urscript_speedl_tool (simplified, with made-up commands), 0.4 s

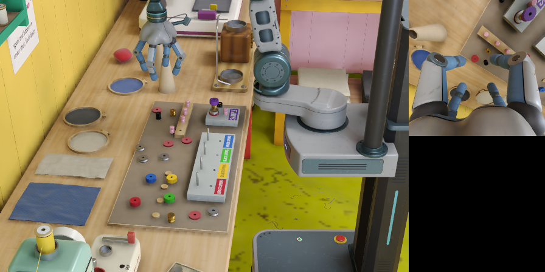R -147 935 1867, 1 100 0, -31 0 -95, 74, tips 0 -44 158, 49 0 158, 0 49 158, -49 0 158. Base. Camera 1096, -1 54 84, 100 1 0

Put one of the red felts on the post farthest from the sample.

speedl(in_tool([-0.025, 0.008, 0.097, 0.00, 0.00, 0.28]), a=5)
rq_move(197)
set_thumb([0.000, 0.040, 0.000])
set_index([-0.038, 0.000, 0.000])
set_middle([0.000, -0.038, 0.000])
set_ring([0.038, 0.000, 0.000])
set_base([0.000, 0.000, 0.000])
